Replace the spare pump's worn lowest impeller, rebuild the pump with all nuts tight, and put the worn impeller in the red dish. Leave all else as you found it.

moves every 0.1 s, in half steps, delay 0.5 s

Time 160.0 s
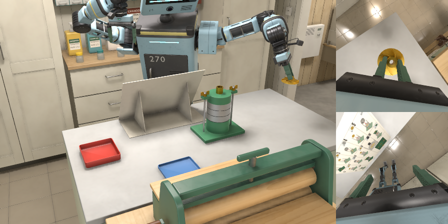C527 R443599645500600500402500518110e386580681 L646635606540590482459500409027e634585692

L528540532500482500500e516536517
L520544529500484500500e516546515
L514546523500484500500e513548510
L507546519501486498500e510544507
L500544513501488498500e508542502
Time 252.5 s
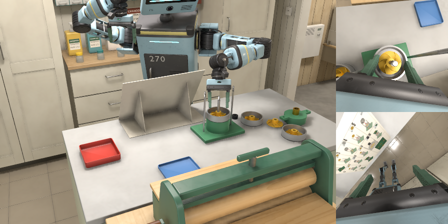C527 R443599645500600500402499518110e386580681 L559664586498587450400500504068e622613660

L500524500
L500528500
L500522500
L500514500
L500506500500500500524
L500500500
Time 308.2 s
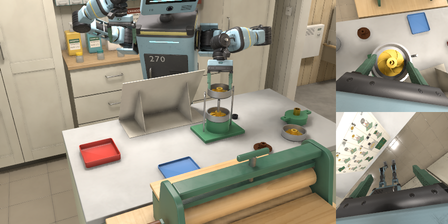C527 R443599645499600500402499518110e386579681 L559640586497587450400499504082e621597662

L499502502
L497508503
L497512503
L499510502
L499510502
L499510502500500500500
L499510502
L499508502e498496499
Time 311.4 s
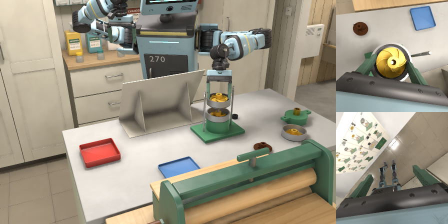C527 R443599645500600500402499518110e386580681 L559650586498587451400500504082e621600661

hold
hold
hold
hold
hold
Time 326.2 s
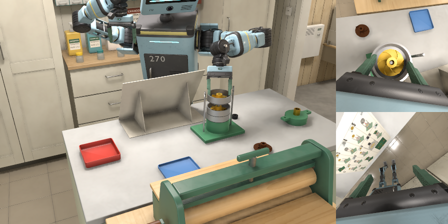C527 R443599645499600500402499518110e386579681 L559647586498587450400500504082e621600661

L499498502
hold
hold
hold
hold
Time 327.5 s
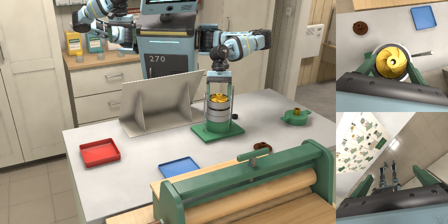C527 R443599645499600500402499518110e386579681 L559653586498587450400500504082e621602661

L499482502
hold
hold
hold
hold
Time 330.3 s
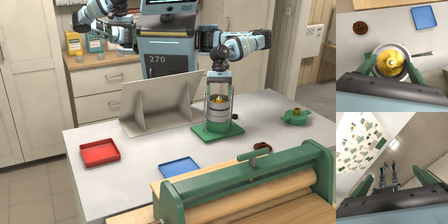C527 R443599645499600500402499518110e386580681 L559653586498587451400500504082e621602661

L499498502
L499502502
L499504502
L499502502
L499502502
L501504503
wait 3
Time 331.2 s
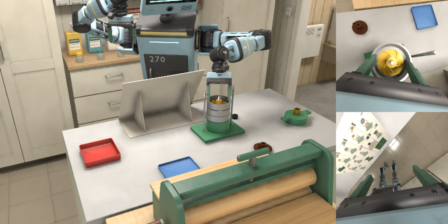C527 R443599645499600500402499518110e386580681 L559655586498587450400500504082e621602660

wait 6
L499502502499500502490
L499502502499500502490
L502502501500500500491
L500500500500500500500
L498498499
L500480500502496501500
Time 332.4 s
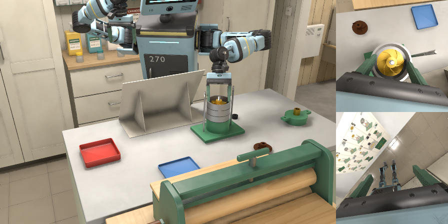C527 R443599645500600500402500518110e386580681 L559655586498587450400500504082e621602660

L502454501504490501477e492476498
L508428509508476500500e487462496
L519412520515460500500e483458495
Re499498502 L532426537516454503500e494464506
L546456554515454505500
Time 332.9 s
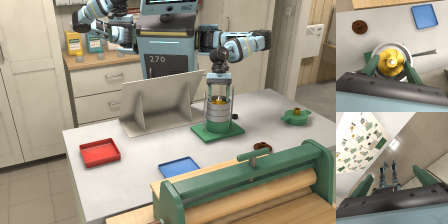C527 R443599645500600500402500518110e386580681 L559655586498587450400500504068e621603661

L558494568515452505500
L565520575517450507500
L565548575519448508500
L558566570516446509500
L548578561515446511500e534536540
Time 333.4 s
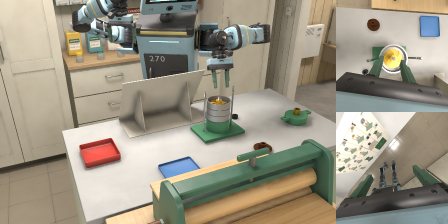C527 R443599645500600500402500518110e386579681 L563637591509591459403499478045e619594661

L540588552515448513500e529534536
L529594541512448514500e524532531
L522602532510448516500
L514604523508448515500
L507602517505448516500
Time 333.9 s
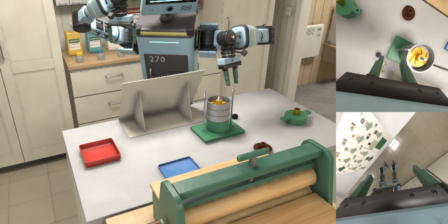C527 R443599645500600500402500518110e386579681 L579644610517596479424499435045e629600671

L505596512505452516500
L501580504504460514500
L499550502501476509500
L500520500
L500502500
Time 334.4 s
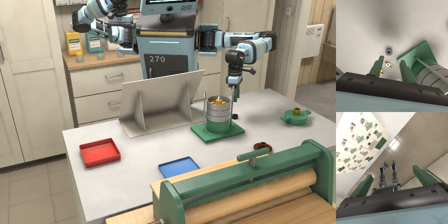C527 R443599645500600500402500518110e386579681 L586671620509599496464500407045e635609678

hold
hold
hold
L500512500
L500526500
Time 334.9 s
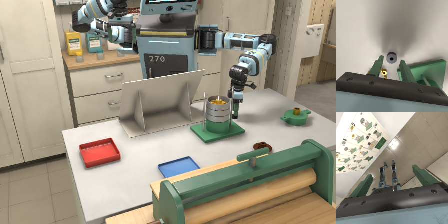C527 R443599645500600500402500518110e386579681 L587688622500600500493500400045e635614679

L500528500
L501522498
L500512500
L500506500
hold
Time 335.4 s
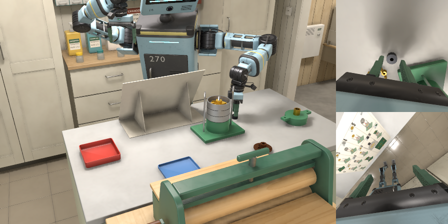C527 R443599645500600500402500518110e386579681 L587690622500600500493500400045e635614679

hold
L500500500500498500460
L500500500500498500460
L500500500500500500460
hold
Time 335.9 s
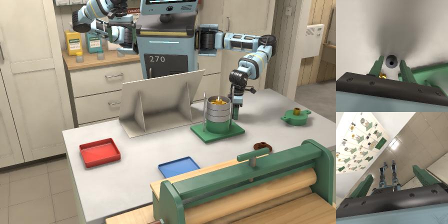C527 R443599645500600500402500518110e386579681 L587694622500600500493500400045e635615678

hold
hold
L500476500500490500500
L500448500500476500500
L498424499500456500500e507480513
L498410499500438500500
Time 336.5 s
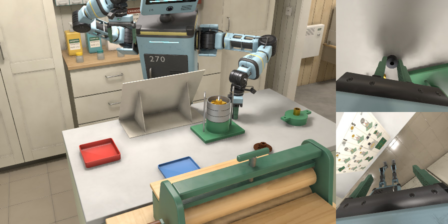C527 R443599645500600500402500518110e386579681 L587694622500600500493500400029e635615678

L495404494500428500500
L494406494502428501500
L491406489502428501500
L488408486502426501500
L485408481502426501500e487464475
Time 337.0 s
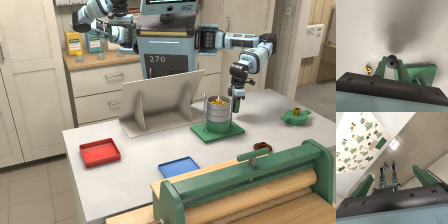C527 R443599645500600500402499518110e386579681 L587682622500600499518499402029e636613680

L481412475500428500500e477458472
Re501506496 L473416466500428500500e472456462
L465424458500426500500e462456455
L457440445500426500500e451456447
L449454436499428502500e443458442
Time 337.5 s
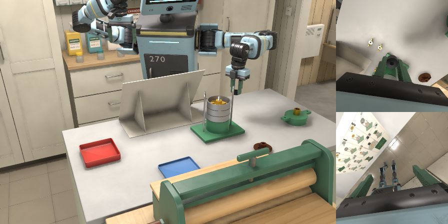C527 R443599645499600500402499518110e386579681 L584656619500600500577500436029e635608678

L444476430499426502500e437466441
L443490428500426500500e430472441
L444512430500428500500e432486443
L449534436500430500500e440500452
L466552454497434501500e461510465
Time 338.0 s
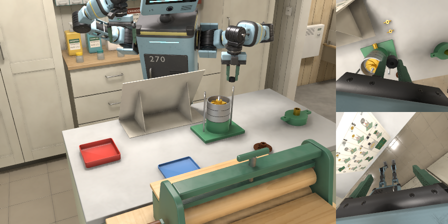C527 R443599645499600500402499518110e386580681 L575636607501600500600499499029e625596667

L482562476498444499500e483516482
L495540490499468502500
L499514497499488502500
L500500500
hold
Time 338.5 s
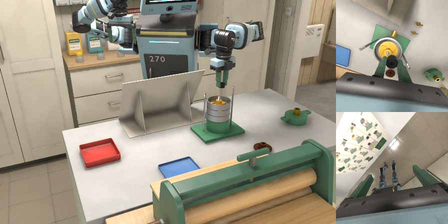C527 R443599645499600500402499518110e386580681 L561638589501600501578499562029e607590652

hold
L501502503
L501506503
L499508502
L499510502
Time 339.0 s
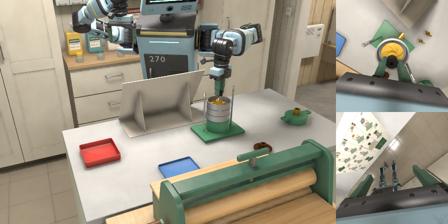C527 R443599645500600500402500518110e386580681 L559645587500600500563500578029e605592649

L500512500
L500512500
L500510500
L500510500
L500510500
L500510500
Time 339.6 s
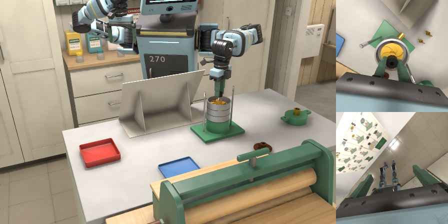C527 R443599645500600500402499518110e386580681 L559647587500600500563500577029e605593649

L500510500
L500510500
hold
L500500500
hold
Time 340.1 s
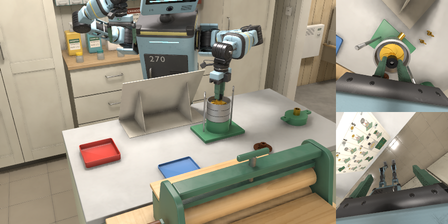C527 R443599645500600500402499518110e386580681 L559650587500600500563500577029e606594649

hold
hold
hold
hold
L500500500500544500500
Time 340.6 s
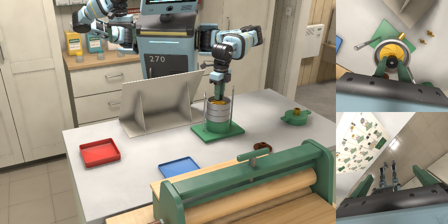C527 R443599645500600500402500518110e386580681 L559651587500600500563500577029e606595649

L500500500498588499500
L500500500498604499500e502502501
L500500500498606499500
L500500500498606499500
L500500500496604499500
L498500499496604499500e501504498
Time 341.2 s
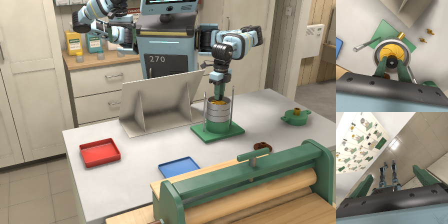C527 R443599645500600500402500518110e386580681 L559651587500600500573500568029e606595649

L498500499498598499513
L498500499498562499500
hold
hold
L502500501500500500500
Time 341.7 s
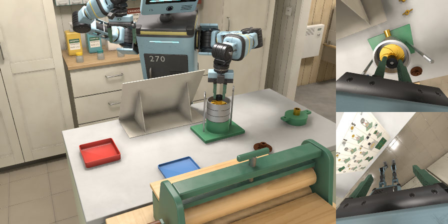C527 R443599645499600500402499518110e386580681 L559651587500600500597500478029e606598649

L497500503
L490500505
L479500493
L470500482
L459500491
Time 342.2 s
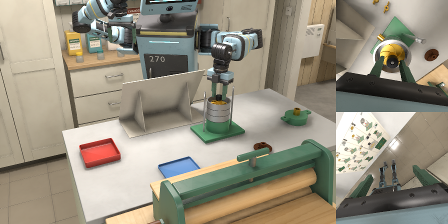C527 R443599645500600500402500518110e386580681 L559651587500600500577500436042e606598648

L452500512e483492493
L460500534e497490501
L482498545
L506500542
L524500537
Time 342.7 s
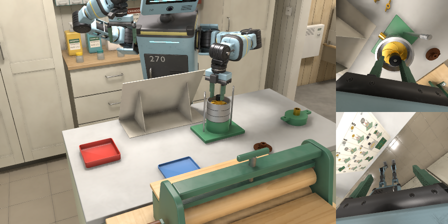C527 R443599645499600500402499518110e386580681 L556651586500600500577499436043e603598647

L535502530
L538500520
L542500499
L543500478
L525502460
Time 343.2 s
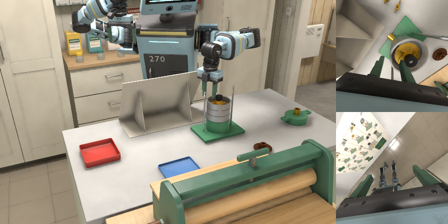C527 R442599645500600500402500518110e386580681 L549651593500600499576499435042e604597647

L504502453
L481502454e465494477
L470500463e462492475
L461500477e465496479
L456498493e470496482
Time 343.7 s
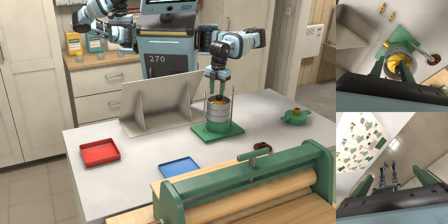C527 R443599645500600500402500518110e386580681 L559651596500600500577500436042e611598652

L453500515e483492493
L462500536e498496499
L486498544e519496512
L510502543
L526502537
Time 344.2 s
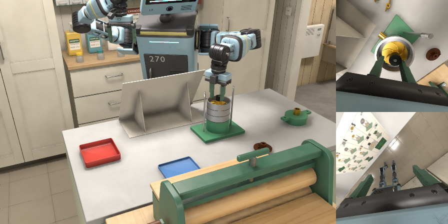C527 R443599645499600500402499518110e386580681 L556651586500600500577500436043e603598647

L532500531
L538500514
L544500495
L542502473
L528502458
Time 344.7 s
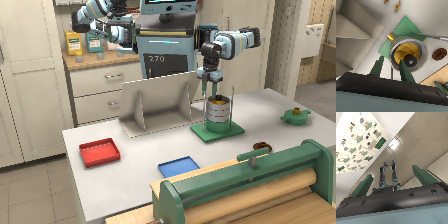C527 R442599645500600500402500518110e386580681 L549651593500600499576499435042e604597648

L502502454
L478500457
L465500464
L462500474
L455500496e473492485
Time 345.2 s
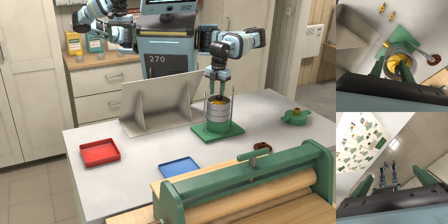C527 R443599645500600500402500518110e386580681 L559651596500600500577500436041e611598652

L455500517e485490493
L467500538
L486498544
L499498529
L503500511
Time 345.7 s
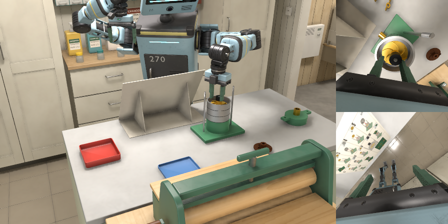C527 R443599645499600500402499518110e386580681 L555652586501600500577499436043e603598646

hold
hold
L488500490
L481500480
L496500465
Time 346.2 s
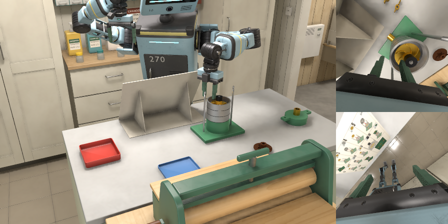C527 R443599645500600500402500518110e386580681 L548651592500600499576499436042e604597647

L520500456
L540500464
L552500483
L550500509e535498521
L538500526500492500500e540494527
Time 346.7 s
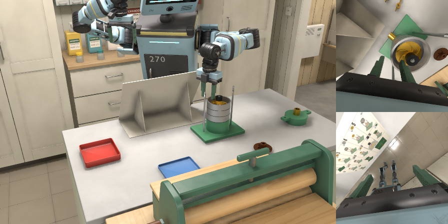C527 R443599645499600500402499518110e386580681 L547651591500600500577500436042e601597645

L521500521500456500500e526494518
L508500509500416500500e508494507
L500502500502398501500e499492502
L501500498502394501500
L500500500502394501500
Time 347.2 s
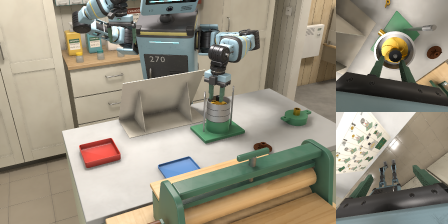C527 R443599645500600500402499518110e386580681 L556652585500600500577500436042e603598646

L500498500500400500500
L500500500500438500500
L500500500500478500500
hold
L500500500500500500460
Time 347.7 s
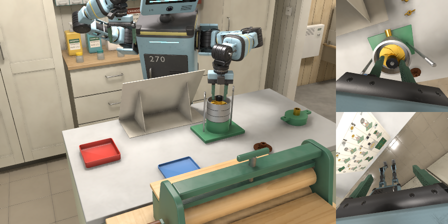C527 R443600645500600500402499518110e386580681 L559652587500600500600500502042e606597649

L500500500500502500460
L500500500500502500464
hold
L500500500500508500500
L500500500500544500500e498496499
